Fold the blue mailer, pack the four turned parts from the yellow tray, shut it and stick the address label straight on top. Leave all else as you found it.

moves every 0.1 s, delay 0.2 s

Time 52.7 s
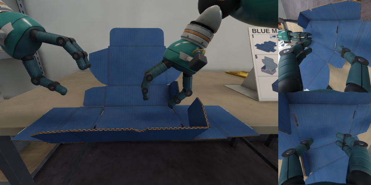C522 R511533319463593507407463496060t500461645i512538647m488538646e600490283 L458516311574567501433574500070t500544645i512457647m488458647e365484254 E500522

R489519513508502482500 L484536453499503486500
R491516510505501488500 L493536459499501491500
R496507504 L501531469499499497500
L504518483500499500500
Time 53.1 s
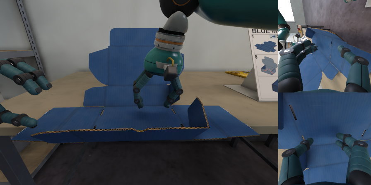C522 R508538323491598519400492497060t500461645i512538647m488538646e585487292 L448526293589546496454589502070t500544645i512457647m488457646e359489232 E500522

L503507494
hold
hold
hold
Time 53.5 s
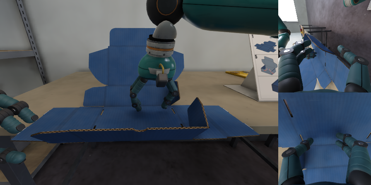C522 R507539324495598521400496497060t500461645i512538647m488538646e582488293 L449535285590544498456590502070t500544645i512457647m488457646e358492224 E500522

hold
L500501499
R500500499
hold
hold
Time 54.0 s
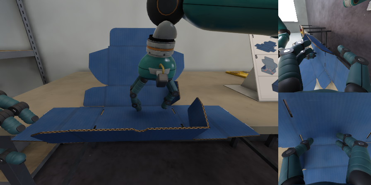C522 R507540324495598521400496497060t500461645i512538647m488538646e583488293 L449535285590544497456590502070t500544645i512457647m488457646e359492224 E500522

hold
R499507499t500495500i500505500m500505500 Lt500495500i500505500m500505500
R499513498 L502500500
R500514498 L517500501500498500500t500499500i500500499m500501500e501501507
R500510500i500502500 L531499503500495500500t500493499i500505499m500505499e503504513
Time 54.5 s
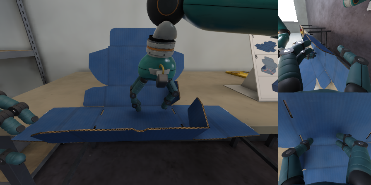C522 R507540323495598521400496497062t500460645i512539647m488539647e583488292 L449535285590544497456590502068t500543645i512458647m488458646e359492224 E500522

R500510500t500499501 L529494515500496500500t500499500i500501500m500501500e505506522
R501511500 L520490528500498500500t500494500i500506500m500505500
L517487534t500502501i500500501m500499501
Ri500502500 L520487532500499500500i500499500
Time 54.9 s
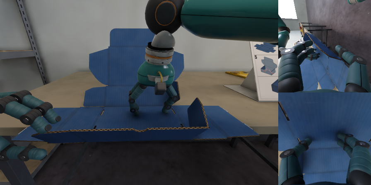C521 R507543323496598521400496497069t500456645i512542646m488542646e582490293 L459534287590544501456590500058t500537645i512462646m488463646e360494230 E500522

Ri500502501 L528488526t500503500m500498500
L535491518i500499500e514507533
Ri500503501 L538499505
L536505495
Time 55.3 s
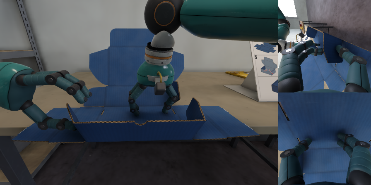C521 R507543323496598521400497497069t500456645i512542646m488542646e582490293 L468528300590544502456590499061t500540646i512462647m488463647e365499244 E500522

L526507490t500498500
Rt500499502i500503501 L514507491
Rt500498502 L506505494
Ri500503501 L499501500t500499500
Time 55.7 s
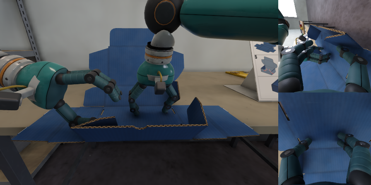C521 R507543323496598521400497497068t500457645i512542646m488542646e582490293 L482529299590544502456590499061t500540645i512462647m488462647e370502252 E500522

L486493512
Ri500504501 L473487522
L463488521
L458493516
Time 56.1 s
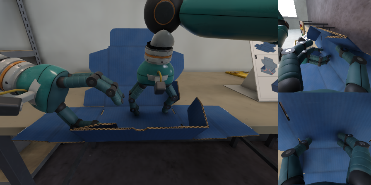C521 R507543323497598521400497497068t500457646i512542647m488542646e582489293 L482529299590544502456590499060t500539645i512462647m488462647e370502252 E500522

Rt500497500 L460497519502501500500e493492491
Ri500505500 L465501527505503500500e499498500
L469504534507504500500
L472506537508504500500
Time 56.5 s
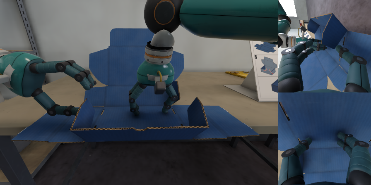C521 R507543323496598521400497497068t500456646i512542647m488542646e582489293 L465525307590544502456590501060t500539645i512462647m488462647e366498247 E500522

L473506539508504501500
Ri500506501 L475507539508504501500
Rt500497501 L482511541509504501500
L491516541510504501500
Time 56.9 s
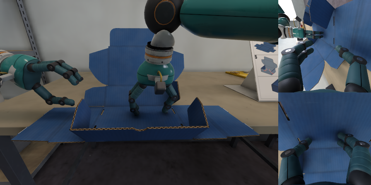C521 R507543323496598521400497497069t500456645i512542646m488542646e582489293 L452527322590543502457589514060t500539645i512462647m488462647e370501253 E500522

L505517537509504501500e526507531
L517515530507503501500e524505527
Ri500507500 L527507511e512505511
Rt500496500 L531498491499497501500e497504493
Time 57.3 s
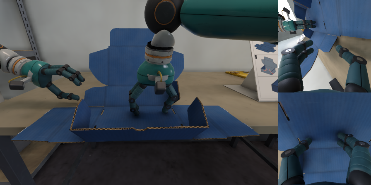C521 R507543323496598521400497497069t500457646i512542647m488542646e582489293 L448533339590543502458586529060t500539645i512462647m488462647e380505265 E500522

L528489476496492500500e482500478
L524484470495488500500
Rt500496501 L529485473496487499500
Ri500505501 L538487483498487499500
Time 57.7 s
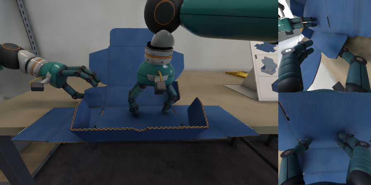C521 R507543323496598521400497497070t500456645i512544646m488542646e582489293 L460532337590544505456586528060t500539645i512462647m488462647e381506264 E500522

L543496497500489499500
Ri500503501 L542504508503491500500
L530509511504495500500e513504514
L516510511503498500500
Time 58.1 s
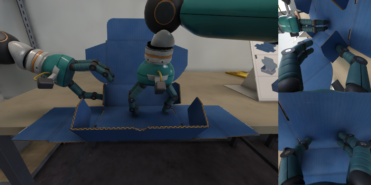C521 R507543323496598521400497497071t500456645i512545647m488542646e582489293 L475527330587544521452586516062t500541645i512462647m488462647e376504260 E500522

Rt500496501i500502500 L506507507
L502503503
Ri500502500
Ri500501500
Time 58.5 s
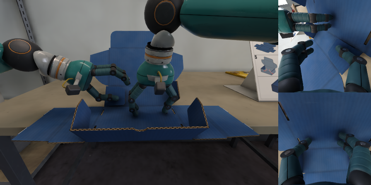C521 R507543323496598521400497497071t500456645i512545647m488542646e582490293 L484531333586544526451586517059t500538645i512462647m488462647e381506264 E500522

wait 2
Ri500500501 Lt500501500
hold
L500501503
Rt500497501
Ri500500501 L500501502
Ri500499500
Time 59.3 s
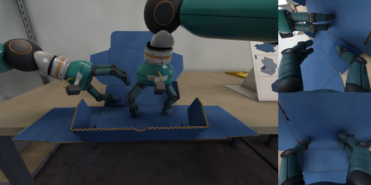C521 R506543323496598521400497497071t500455645i512544647m488542646e582490293 L484531333586544526451586517059t500538645i512462647m488462647e381506265 E500522

Rt500498501 Lt500502500
L499500500
L492493494498501500500
L482487487496502499500
Ri500498500 L467486486493502498500
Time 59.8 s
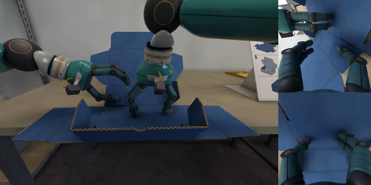C521 R506543323496598521400497497071t500455646i512544647m488542646e582490293 L483530333586544526451586517060t500539645i512462647m488462647e381506264 E500522

L455489488490502497500
L450494487487501495500t500499500
L450501484484499494500
Ri500497501 L450505481482498493500
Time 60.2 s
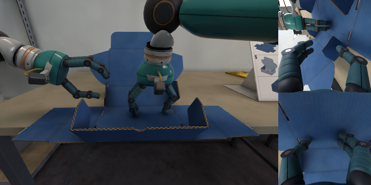C521 R506543323497598521400497497071t500455646i512544646m488542646e582489293 L467524327588544519454589508061t500540645i512462647m488462647e373501257 E500522

Rt500499501 L453506482480497493500e486491474
L467506487474495494500e491488488
L483505494469493495500e496489501
Ri500497500 L493506498466493497500
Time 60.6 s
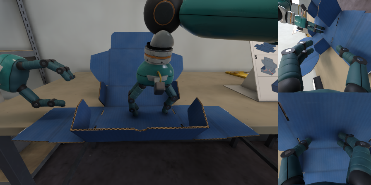C521 R506543323496598521400497497071t500455646i512544647m488542646e582490293 L446526319591539511463591480060t500539645i512462647m488462647e365498245 E500522

L497506500465493497500
Ri500496500 L499504501465493497500
L501504501465493498500
L502504501466493498500e504496513
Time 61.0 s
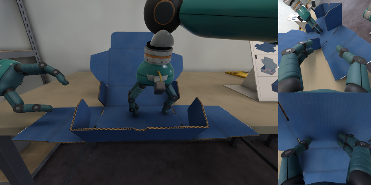C521 R506543323496598521400497497071t500455646i512544647m488542646e582489293 L443528318593537501472570435060t500539645i512462647m488462647e365495247 E500522

L502505501466492498500
L502505502466492498500e507507509
Rt500500501i500495500 L502505502468493498500e508514506
L502503502480496499500e506510504
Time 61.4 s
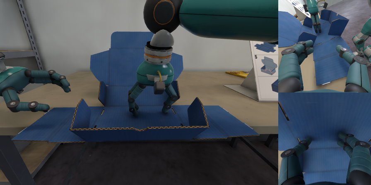C521 R506543323496598521400497497071t500455646i512544647m488542646e582489293 L444529317594533492482528406060t500539645i512462647m488462647e367494252 E500522

L501502501
hold
Rt500500501
Rt500501500 Lm500499500
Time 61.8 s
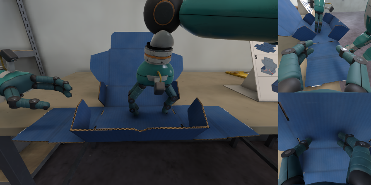C521 R506543323497598521400497497070t500456646i512543647m488542646e582489293 L444530318595529489487505401060t500539645i512462647m488462647e369498254 E500522

Rt500500499 Lt500510501i500490501m500490501
Rt500501500 Lt500533498i500472499m500472499
Rt500500501 Lt500550488i500454491m500454491
Lt500549481i500448482m500448482
Rt500501501 Li500463483m500463483
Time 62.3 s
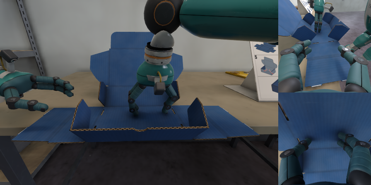C521 R506543323496598521400496497070t500455645i512543646m488542646e582490293 L444530317595529489487505401084t500552646i512451648m488451648e369498254 E500522

Lt500515490i500481488m500481488
Lt500506495
Lt500503496
hold
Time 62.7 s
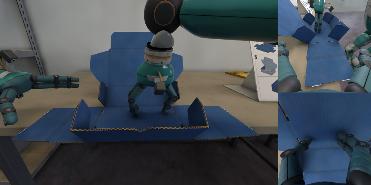C521 R506543323496598521400497497070t500456645i512543646m488542646e582490293 L444530317595529489487505401126t500599630i512400631m488400631e369498254 E500522

L502502503
L513510511500502498500
L525519520500504497500
L533521522501504497500
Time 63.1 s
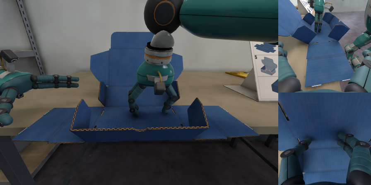C521 R506543323496598521400497497070t500456645i512543646m488542646e582490293 L445531318595529489487506401126t500601626i512398629m488399630e369498254 E500522

L536520520501504498500
L538517514502503498500
Ri500495500 L539513508503502498500
L525506496503501499500e505505502
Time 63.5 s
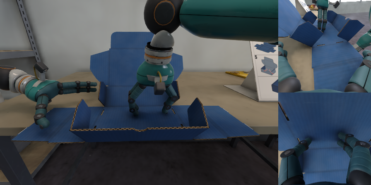C521 R506543323496598521400497497070t500456645i512543646m488542646e582490293 L458538325595525483481507402126t500602626i512398629m488399630e382507265 E500522

L510500486503500500500
Rt500501501 L502498482502498500500
L504498482502497500500
L507500485503495500500
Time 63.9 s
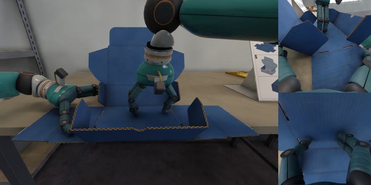C521 R506543323496598521400497497070t500456645i512543646m488542646e582489293 L469541324595524482479512403126t500602626i512397628m488399630e385510267 E500522

Rt500502501 L508502487504493500500
L510502490503491499500
Ri500496501 L510501495501490499500
L509499498497491500500
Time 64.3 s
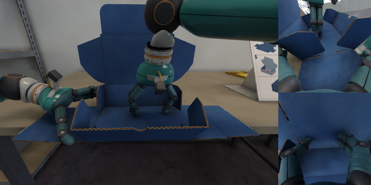C521 R507543323496598521400497497070t500456645i512543646m488542646e582489293 L471541317596525491487516402126t500602626i512397628m488399630e379511258 E500522

L508496500494492500500i500501501
L506494501492495500500
L504493501491497500500
L504492502491498499500
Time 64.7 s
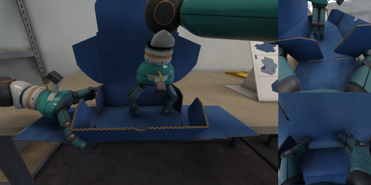C521 R507543323496598521400497497070t500456646i512543647m488542646e582489293 L474540316597524504501513401126t500602626i512397628m488399630e376511253 E500522

Ri500496500 L503492502491499499500i500502502
L502495502
Li500503502
hold
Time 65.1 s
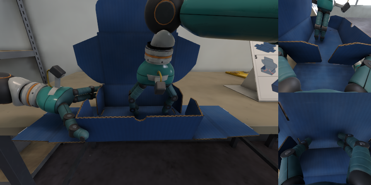C521 R507543323496598521400497497070t500456646i512543647m488542646e582490293 L475537316597524505505500400126t500602625i512396628m488399630e375509253 E500522

Li500503502
hold
Lm500505503
Ri500497500 Lm500506503
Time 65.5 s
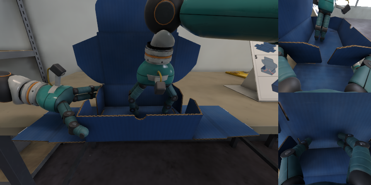C521 R507543323496598521400497497070t500456646i512543647m488542646e582489293 L475536316597524505505499400126t500602625i512399630m488399630e375509254 E500522

Lm500506503
Lm500506503
Lm500502501
Lt500495504i500504503m500502502
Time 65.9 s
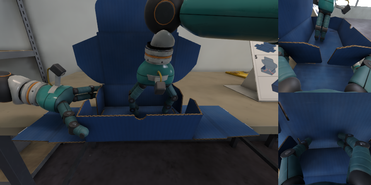C521 R507543323496598521400497497070t500456646i512543647m488542646e582489293 L475536316597524505505499400126t500602625i512400630m488406634e375509254 E500522

hold
L501500501m500503502
Li500504503m500504502
L501500501m500504502
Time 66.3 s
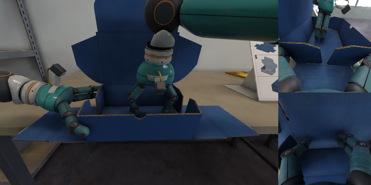C521 R507543323496598521400497497070t500456646i512543646m488542646e582489293 L475536316597524505505499400126t500600627i512401631m488407635e375509254 E500522

L500500502t500497502i500504502m500504502
Li500503502
L500500502t500497502m500503502
Lt500497503i500502502m500504503
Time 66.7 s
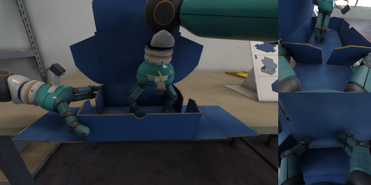C521 R507543323496598521400497497070t500456646i512543646m488542646e582489293 L475536316597524504505499400126t500599628i512404633m488410636e375509254 E500522

Lt500497503i500503502
Lt500497503i500503502m500505503
R502509499 Lt500496503i500504502m500505503
R503495497498500501500 Lt500495503i500504502m500506503
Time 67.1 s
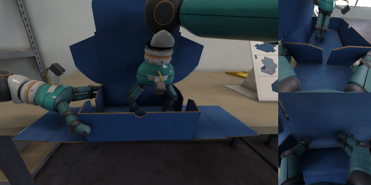C521 R507543323496598521400497497070t500456646i512543646m488542646e582489293 L475536316597524504505499400126t500597630i512405634m488411637e375509254 E500522

R505476493497500501500 Lt500494504i500504502m500507504
R505452491497500502500i500500501e509473503 Lt500494505i500506504m500507504
R509442489495499504500t500499499i500502500 L500501499t500494504i500506503m500507504
R524451491492498511500 Lt500493504i500507503m500508504
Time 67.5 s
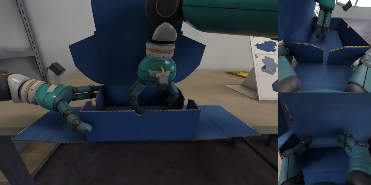C522 R508538321496598519400497497067t500457646i512541647m488542646e583487293 L475536316597524504504499400126t500594632i512410636m488414639e375508254 E500522

R540468495489498520500 Lt500492504i500507503m500509504
R548485498488497525500t500499500i500501500 L501502500t500493504i500506503m500509504
R549496500488497527500 Li500506503m500510505
R548501501489497528500 L500503500i500506503
